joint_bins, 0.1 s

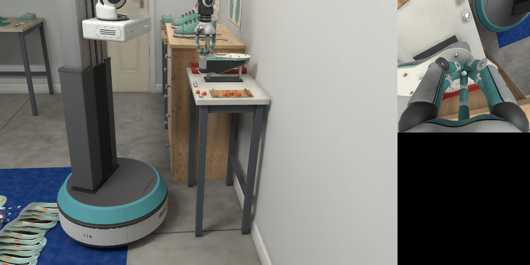R joints -33 26 120 1 33 -88, 442 257 968, 0 0 -100, -51 86 0, 13, tips 0 -15 145, 14 -5 145, 9 11 145, -8 12 145, -14 -5 145. Torso joints 772. Camera 830 -1531 1379, -20 88 -43, 97 23 3

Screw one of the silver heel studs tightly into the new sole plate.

128 128 128 128 128 168 0 128 128 128 128 128 128 128 128 128 128 128 128 128 128 128 128
